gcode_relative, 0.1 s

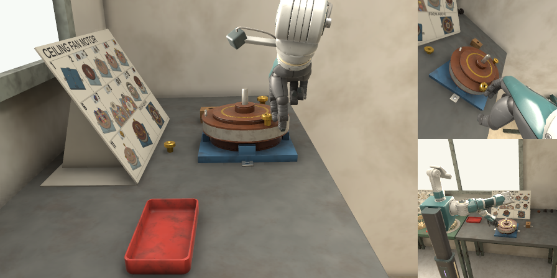R 362 -283 100, -1 1 -100, 1 -100 -1, 42, tips 15 17 125, 21 73 125, 6 76 125, -10 40 66, -21 39 59. Base. Camera 457 462 332, 6 -94 -34, -100 -5 -4

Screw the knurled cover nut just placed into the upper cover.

G91 G1 X12.4 Y-1.0 Z0.1 A0.0 B0.0 C0.0 S42.4
